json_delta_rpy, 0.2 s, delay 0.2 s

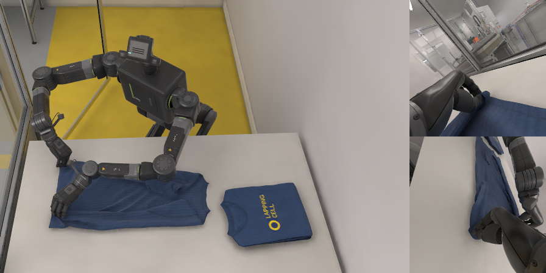R 524 -139 816, 15 -6 -99, -8 99 -7, 0, tips 13 52 123, 21 47 125, 2 47 125, -13 47 122, -28 48 109. L 732 37 834, 53 -5 -85, -84 8 -53, 0, tips 14 -45 121, 17 -59 126, 4 -56 125, -12 -50 122, -27 -53 109. Base. Camera 1249 968 2465, -57 -31 -76, -55 83 8

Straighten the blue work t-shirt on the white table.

{"right": {"position": {"x": 0.1, "y": -0.4, "z": -0.2}, "grip": 0.33, "thumb": {"thumb_x": -2.0, "thumb_y": -34.5, "thumb_z": 5.5}, "index": {"index_x": 0.9, "index_y": 24.7, "index_z": 2.0}, "middle": {"middle_x": -1.1, "middle_y": 18.1, "middle_z": 0.9}, "ring": {"ring_x": -1.0, "ring_y": 19.5, "ring_z": -0.1}, "little": {"little_x": 1.5, "little_y": 13.2, "little_z": -0.7}}, "left": {"position": {"x": -0.2, "y": -0.1, "z": 1.1}, "grip": 0.35, "thumb": {"thumb_x": -1.6, "thumb_y": 28.3, "thumb_z": 5.1}, "index": {"index_x": 1.3, "index_y": -21.0, "index_z": 2.0}, "middle": {"middle_x": 0.7, "middle_y": -10.0, "middle_z": 0.8}, "ring": {"ring_x": 0.8, "ring_y": -10.5, "ring_z": -0.8}, "little": {"little_x": 0.3, "little_y": -14.7, "little_z": -0.7}}}
